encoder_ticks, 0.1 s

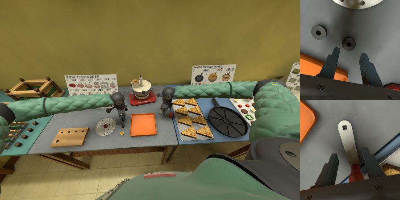R joints 65 59 -93 122 -115 77 21, 585 -261 59, 0 0 -100, 71 -71 0, 45. L joints 74 38 -102 114 -112 76 -6, 627 79 47, 0 0 -100, 100 7 0, 38. Torso joints 781. Base. Head -14 47. Camera 140 -20 738, 65 -16 -74, -24 -97 0
2793,2721,990,3439,745,2922,2291,45,2886,2479,888,3342,774,2909,1983,38,781,0,0,2048,1890,2588

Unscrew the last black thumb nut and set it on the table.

2793,2721,990,3438,745,2921,2291,45,2935,2445,876,3330,820,2912,1771,38,781,0,0,2048,1890,2587
